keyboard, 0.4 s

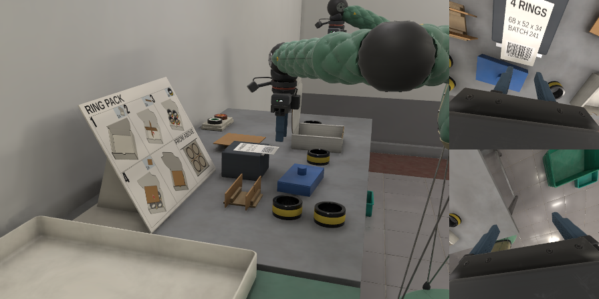R 488 208 2098, 0 100 0, 41 0 91, 110. L 160 340 1246, -1 100 0, 28 0 96, 45. Base. Camera 457, 0 29 96, 100 -1 0

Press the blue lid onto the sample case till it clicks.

L> d36 f8 s57
